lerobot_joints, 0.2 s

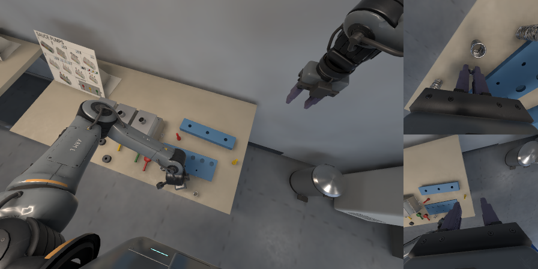R joints 125 20 -126 81 -74 36 -34, 569 -181 459, 0 0 -100, -2 -100 0, 46. L joints 64 29 -122 111 -54 -36 106, 244 137 25, 0 0 -100, 87 50 0, 14. Torso joints 510. Base. Head 19 69. Camera 213 18 867, 34 12 -93, 32 -95 0
{"right_j1.pos": 125.2, "right_j2.pos": 20.1, "right_j3.pos": -125.5, "right_j4.pos": 80.7, "right_j5.pos": -73.8, "right_j6.pos": 35.6, "right_j7.pos": -33.6, "right_grip.pos": 48, "left_j1.pos": 63.6, "left_j2.pos": 29.1, "left_j3.pos": -122.0, "left_j4.pos": 110.7, "left_j5.pos": -53.5, "left_j6.pos": -36.5, "left_j7.pos": 106.1, "left_grip.pos": 15, "t1.pos": 510.1, "forward.pos": 0.0, "left.pos": 0.0, "turn_left.pos": 0.0, "pan.pos": 18.9, "tilt.pos": 68.6}

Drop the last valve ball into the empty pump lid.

{"right_j1.pos": 125.0, "right_j2.pos": 20.1, "right_j3.pos": -125.5, "right_j4.pos": 80.8, "right_j5.pos": -73.6, "right_j6.pos": 35.5, "right_j7.pos": -33.4, "right_grip.pos": 48, "left_j1.pos": 68.5, "left_j2.pos": 33.1, "left_j3.pos": -121.0, "left_j4.pos": 116.8, "left_j5.pos": -57.7, "left_j6.pos": -34.5, "left_j7.pos": 108.7, "left_grip.pos": 9, "t1.pos": 511.0, "forward.pos": -0.1, "left.pos": 0.2, "turn_left.pos": 0.0, "pan.pos": 18.9, "tilt.pos": 68.5}
